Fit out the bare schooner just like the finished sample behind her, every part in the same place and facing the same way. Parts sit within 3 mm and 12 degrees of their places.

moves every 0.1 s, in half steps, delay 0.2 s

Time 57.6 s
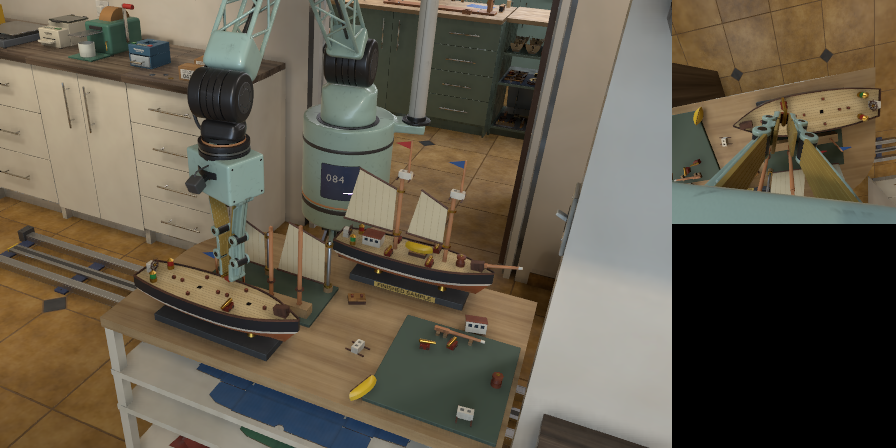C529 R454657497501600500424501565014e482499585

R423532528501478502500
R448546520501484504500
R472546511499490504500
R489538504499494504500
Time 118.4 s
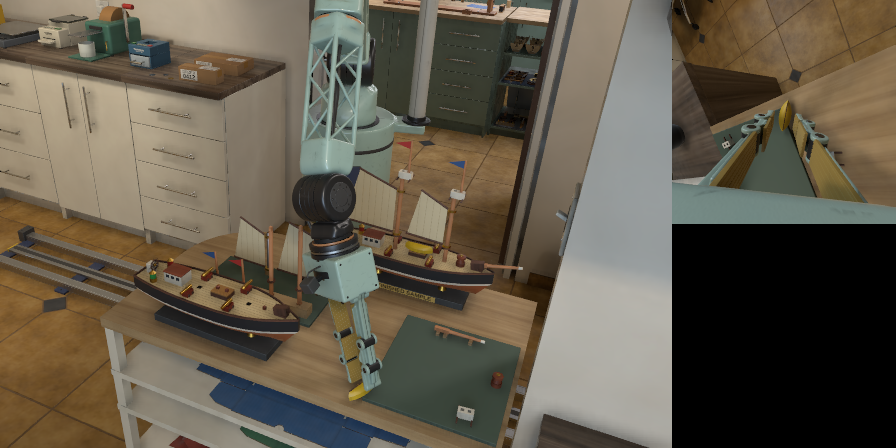C529 R521694465525593473448536578037e505523563

R501508497
hold
R501508497500502500500
hold
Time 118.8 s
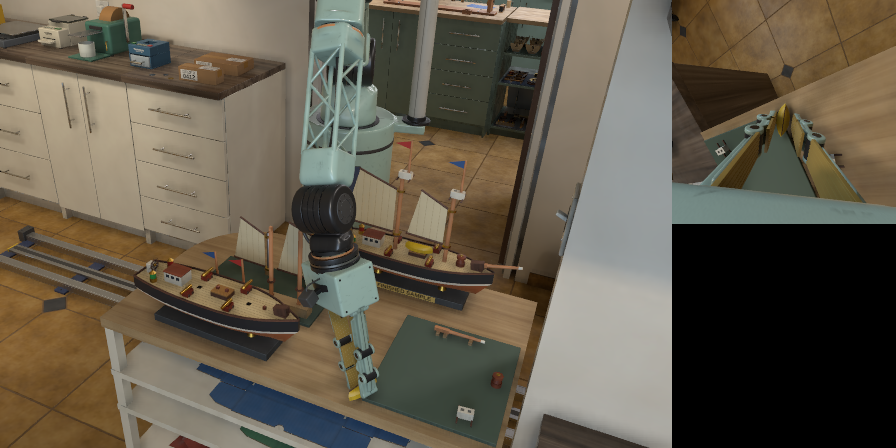C529 R520696464524595480448530580032e506528560

hold
hold
R502508499497498499468
hold
hold
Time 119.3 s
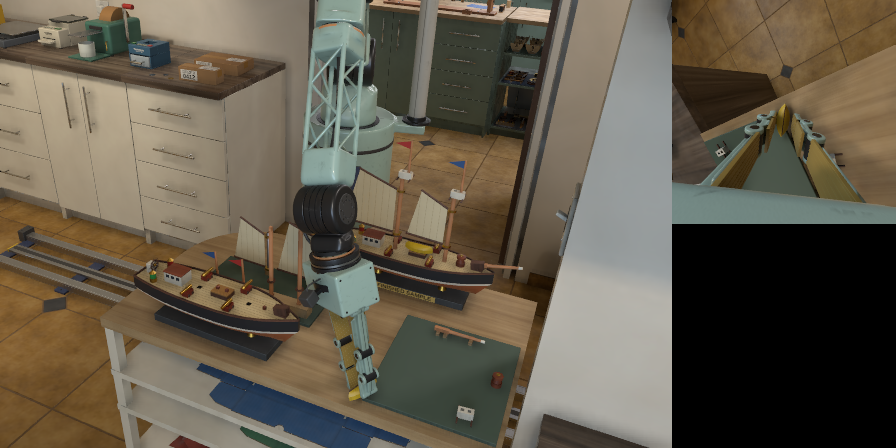C529 R520696464523595480449529581032e506528560

hold
hold
hold
hold
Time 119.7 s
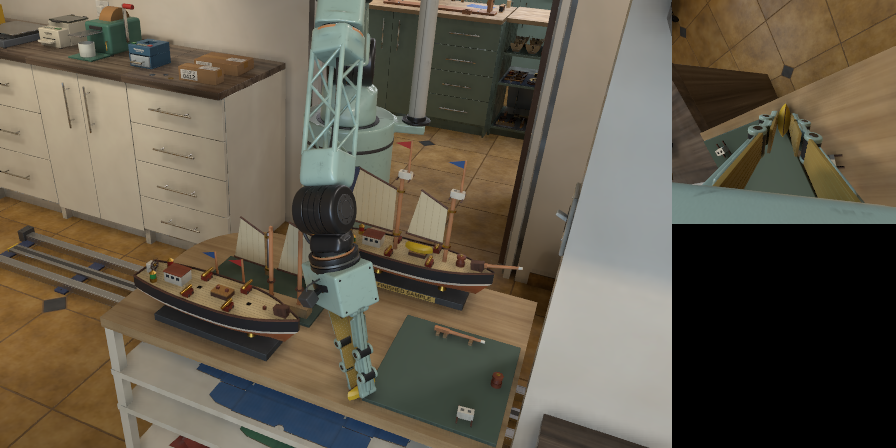C529 R520696464523595480448530580024e506528560

hold
R500500500500500500500
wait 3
R500500500500500500510
R500502500500500500508
hold
hold
